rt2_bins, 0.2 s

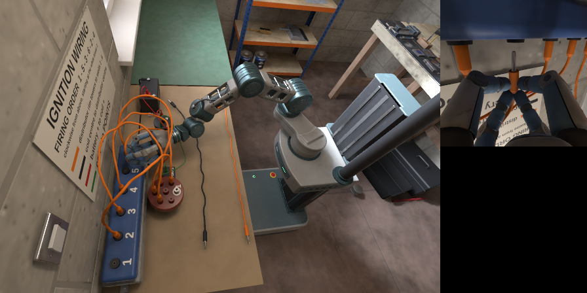R 799 47 1007, 90 44 0, -32 63 71, 13, tips 0 -18 156, 20 0 157, 0 14 158, -13 0 158. Base. Camera 638 479 1715, -20 -53 -83, -98 15 14

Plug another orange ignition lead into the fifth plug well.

0 138 133 130 128 128 128 255 128 128 128 128 128 128 128 128 128 128 128 128 128 128 128
